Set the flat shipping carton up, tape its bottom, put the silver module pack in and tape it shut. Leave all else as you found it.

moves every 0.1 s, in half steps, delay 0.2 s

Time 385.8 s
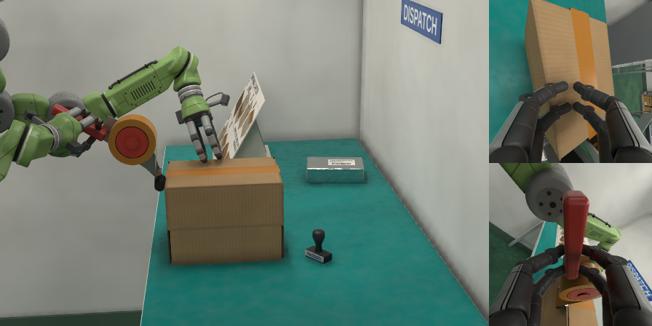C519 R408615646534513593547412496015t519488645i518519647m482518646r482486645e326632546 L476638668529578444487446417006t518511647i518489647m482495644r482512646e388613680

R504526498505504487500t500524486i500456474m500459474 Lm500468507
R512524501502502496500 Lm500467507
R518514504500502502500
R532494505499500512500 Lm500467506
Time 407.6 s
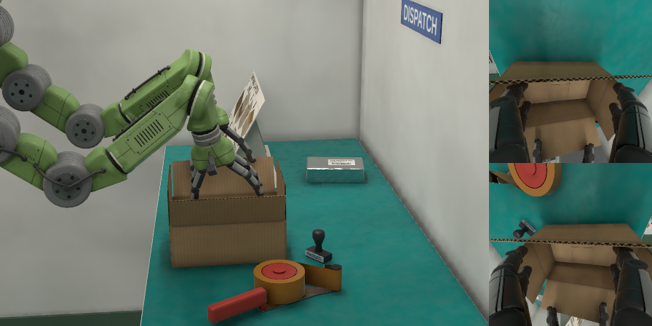C519 R486647625522595524403522501126t518426646i518573647m482574647r482426646e406626599 L483647674525595479597478513126t518574647i518426646m482427647r482574647e399623686

R496424520504496501500 L499424480498504500500i500499500e529468494
R497430506 L499430494496502499500e530470502
R498448498504498501500 L498446502
R498470498 L498470504i500501500
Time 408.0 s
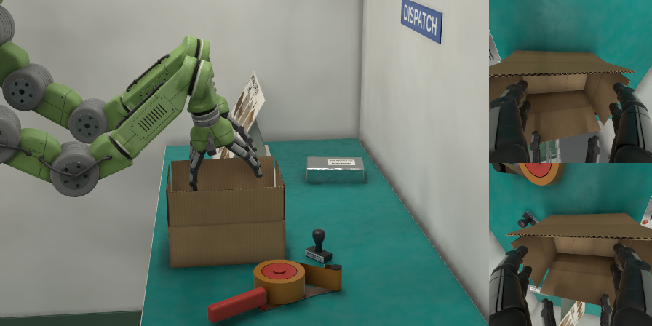C519 R485634630522594525403523500126t518426646i518574646m482574647r482426646e410618601 L483634668525594478597477512126t518574647i518425646m482427647r482574647e404617684

hold
hold
L496498501498500500500
hold
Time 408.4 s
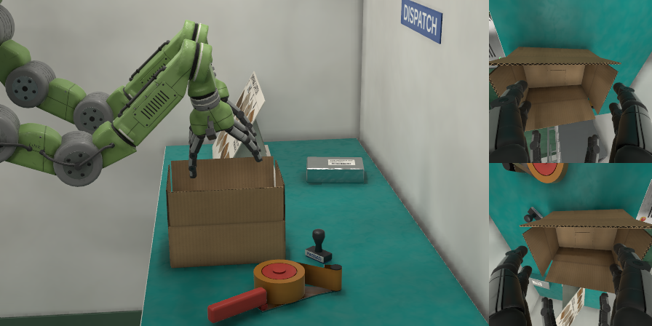C519 R485629630521594527403522500126t518426646i518574646m482574647r482426646e411616601 L483629668525594477597477512126t518574647i518426646m482427647r482574647e405615685

hold
hold
hold
R490496499500500498500 L492492513498488502500
R484492500500498498500 L488486529496474501500
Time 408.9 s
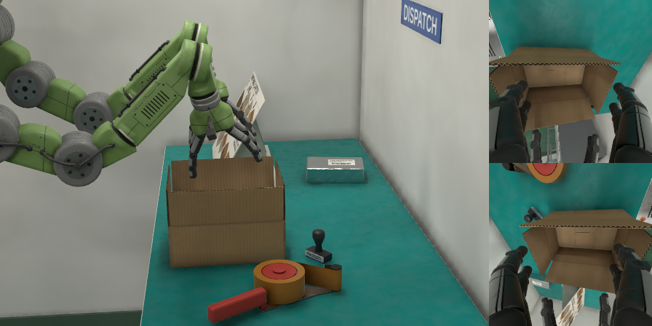C519 R485629630521594527403522500126t518426646i518574646m482574647r482426646e411616601 L483629668525594476597477512126t518574647i518426646m482427647r482574647e405615685

R476490501501494496500 L481480552494456501500
R472488500501492496500 L477480574490440503500
R476488497501492496500 L479494586487430504500
R484492496500494498500 L484510591485426506500
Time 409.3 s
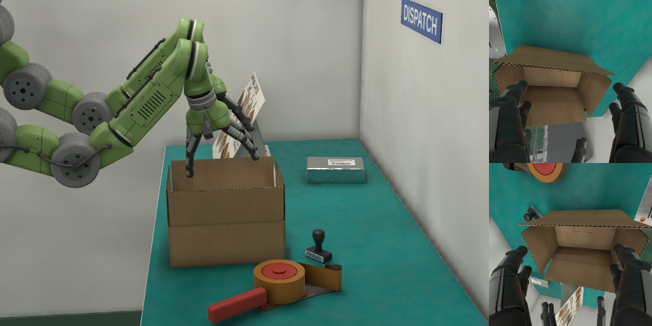C519 R482628630523593528403525497126t518426646i518574646m482574647r482426646e407617600 L481626676530593479591479537126t518574647i518426646m482427647r482574647e401616689

R489496493 L490528592485424506500
R487498490 L493540590485424504500
R469502490500504502500 L491548584485428504500
R453504492499506504500 L491546573487432504500
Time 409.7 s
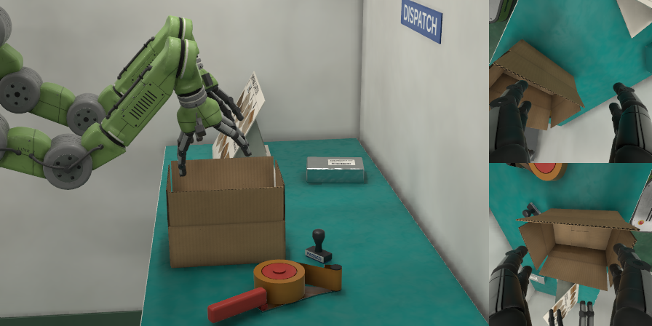C519 R479627629523593529404526494126t518426646i518574646m482574647r482426646e405617599 L478630696535593487557490582126t518574647i518426646m482427647r482574647e395620696

R444504495499508504500 L488532551492446503500
R448502497499508504500 L488514529494464499500
R462502499499504504500 L490506513496480499500
R478502499499502504500 L496502503500490500500
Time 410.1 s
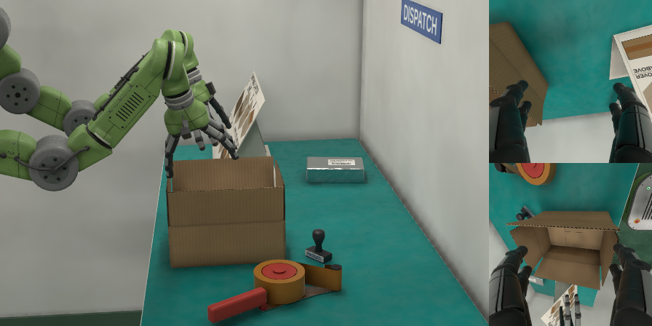C519 R470628628523593527403524499126t518426646i518574646m482574647r482426646e395617598 L477639711537593495515499599126t518574647i518426646m482427647r482574647e391624699

L500500500500496500500
R498500500
R498498500e490488497 Le486474496
Re492488499 L496496499e486476496
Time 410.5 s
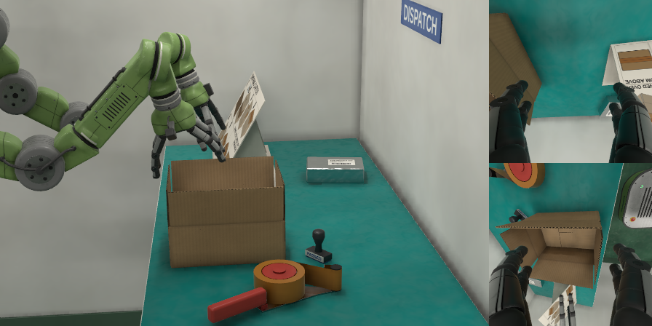C519 R466628628521594527402522500126t518426646i518574646m482574647r482426646e393617598 L476639712537593496508501600126t518574647i518426646m482427647r482574647e391624699

Le496492498
hold
hold
R500492500 L500492500
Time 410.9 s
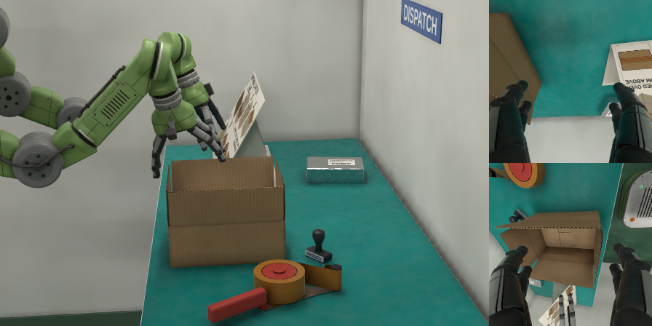C519 R465628628521594527402522500126t518426646i518574646m482574647r482426646e392615597 L476639712537593496508501600126t518574647i518426646m482427647r482574647e389621698

R498478500e500480500 L498478500e500476500
R496464499e500464500 L496464499e498460498
R496450499e500454500 L496452498e500450498
R496444498e504448501 L496444498e504448501
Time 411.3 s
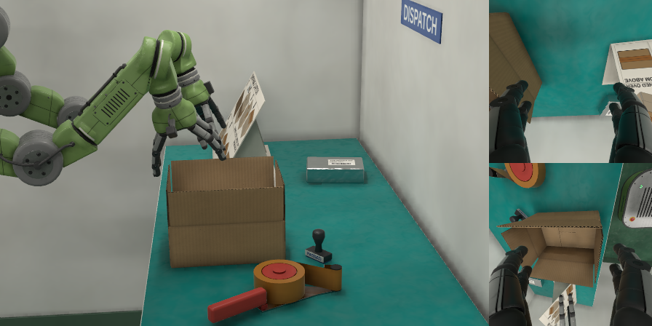C519 R466625628521594527402522500126t518426646i518574646m482574647r482426646e391610597 L476636712537593496508501600126t518574647i518426646m482427647r482574647e389617698

R498442498e504446501 L498442500e506448501
R498450500e502452500 L500448500e506450501
R498454500e502456500 L498452500e504454501
R498454500e502456500 L498454500e502454500
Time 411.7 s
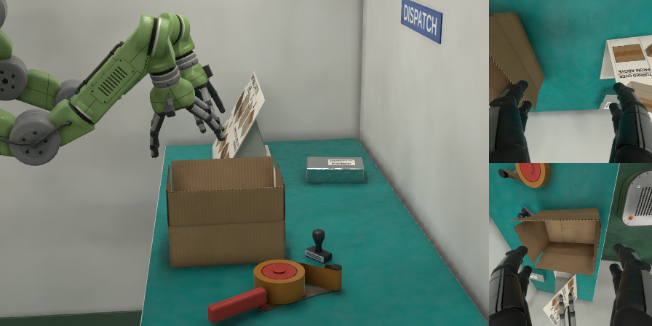C519 R466613628521594527402522500126t518426646i518574646m482574647r482426646e392599597 L476625712537593496508501600126t518574647i518426646m482427647r482574647e389606699

R498454498e502456500 L498454500e502454500
R496454499e502458500 L496454498e502456500
R496456499e502460500 L496456498e502458500
R498464500e502464500 L498464500e500462500
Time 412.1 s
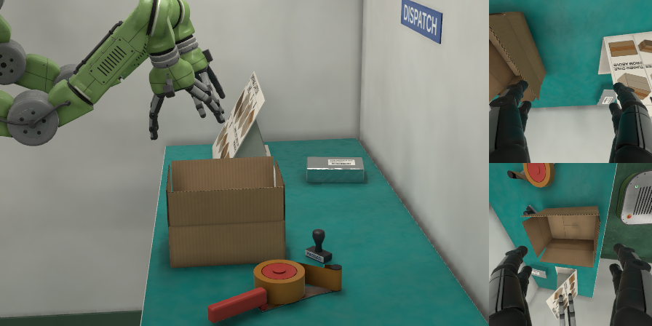C519 R466604628521594527402522500126t518426646i518574646m482574647r482426646e392590597 L476615712537593496508501600126t518574647i518426646m482427647r482574647e389596698

R498478498e500476500 L498476500e500470500
hold
hold
R498498500
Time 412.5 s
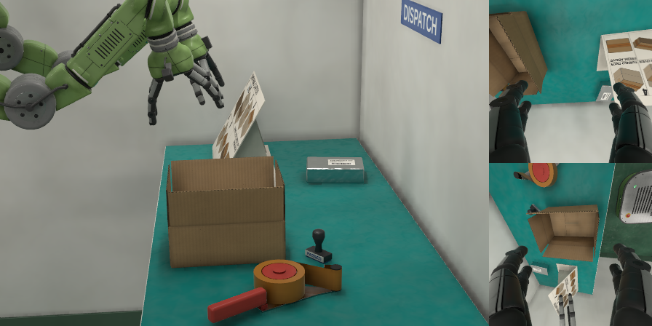C519 R465597628521594527402522500126t518426646i518574646m482574647r482426646e391584597 L476608712537593496508501600126t518574647i518426646m482427647r482574647e388590698

hold
hold
hold
B504501500
B510501500
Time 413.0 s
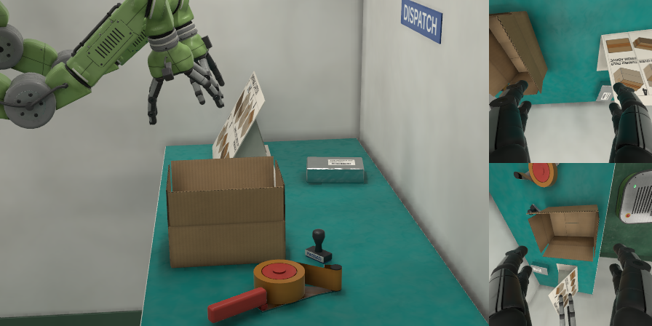C519 R466598628521594527402522500126t518426646i518574646m482574647r482426646e391584597 L476608712537593496508501600126t518574647i518426646m482427647r482574647e388590698

B517502500
B523502500
B529503499
B534503499
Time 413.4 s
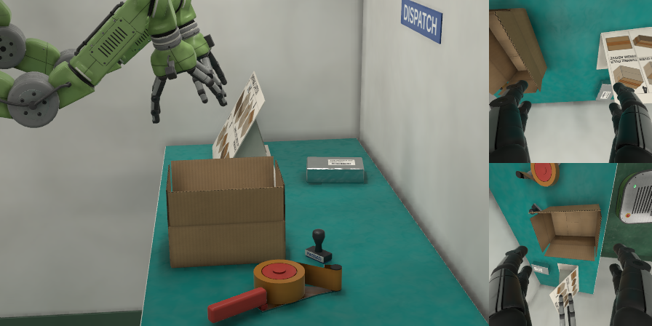C519 R470597629522594527403522500126t518426646i518574646m482574647r482426646e398584599 L480608713538593496508500600126t518574647i518426646m482427647r482574647e395590700

B538503499
B542504499
B546504499
B550505499
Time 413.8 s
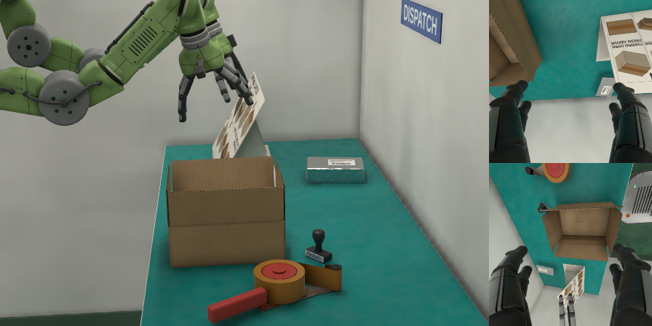C519 R486598632521594527402522500126t518426646i518574646m482574647r482426646e414584602 L497609716537593496509501600126t518574647i518426646m482427647r482574647e411590703

L500500500 B552505499
B554505499
B555505499
B555505499
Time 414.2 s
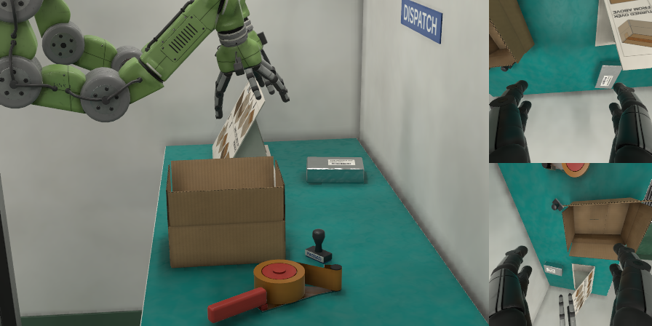C519 R507597636522594527402522501126t518426646i518574646m482574647r482426646e436584607 L518608720537593496509501600126t518574647i518426646m482427647r482574647e433590708

B554505499
B553505499
B550505499
B547504499
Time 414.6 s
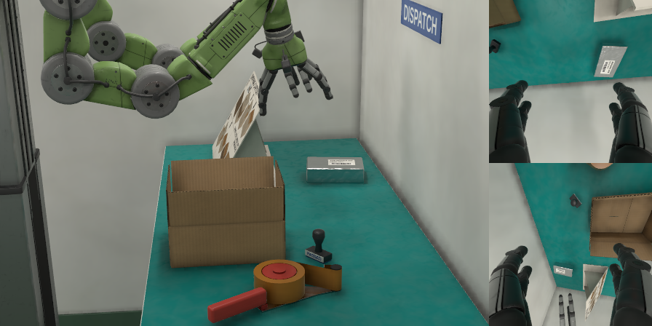C519 R530598641521594527402522501126t518426646i518574646m482574647r482426646e458584612 L542609725537593496509501600126t518574647i518426646m482427647r482574647e457590713

B545504499
B541504499
B536503499
B530502499
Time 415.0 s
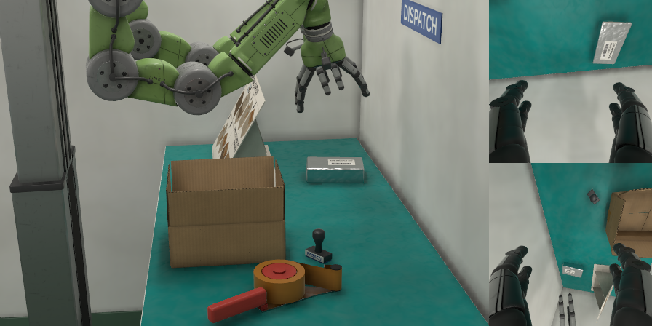C519 R550598645522594527402522501126t518426646i518574646m482574647r482426646e477584616 L562609729537593496510501600126t518574647i518426646m482427647r482574647e476590717

B525502499
B519502500
B513501500
hold
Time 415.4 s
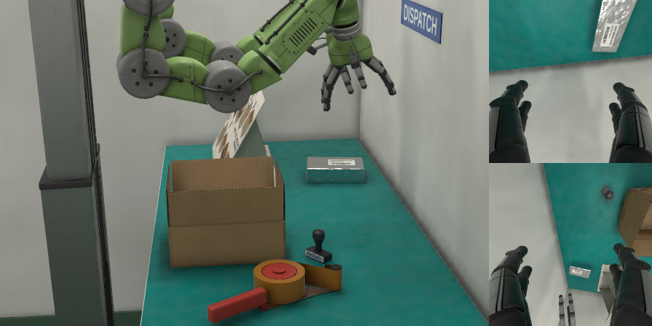C519 R563598647522594527402522501126t518426646i518574646m482574647r482426646e488584618 L575609731537593496510501600126t518574647i518426646m482427647r482574647e487590719

hold
hold
hold
hold
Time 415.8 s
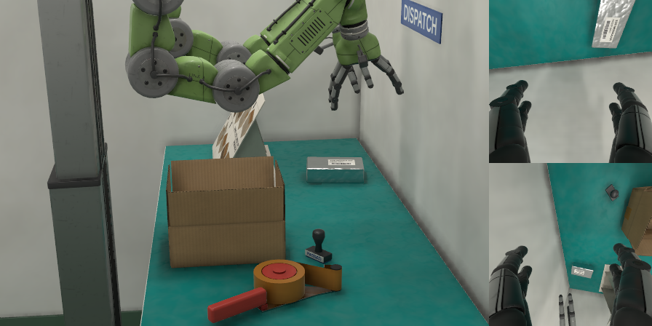C519 R565597647522594527402522501126t518426646i518574646m482574647r482426646e490584618 L577609731537593496510501600126t518574647i518426646m482427647r482574647e488590719

hold
L499516512
L495532526
L489554545
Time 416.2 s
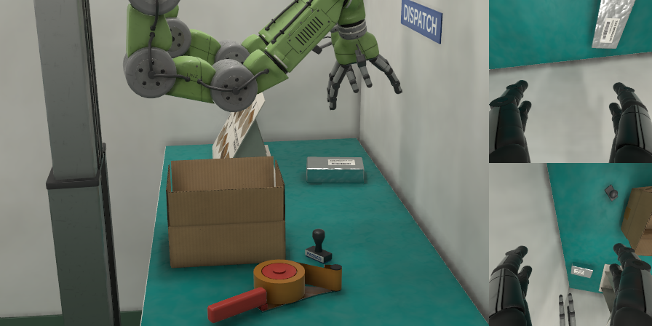C519 R565597647522594527402522501126t518426646i518574646m482574647r482426646e490584618 L577609731537593496510501599126t518574647i518426646m482427647r482574647e488591719

L485574559
L484588569
L486592573
L488594575
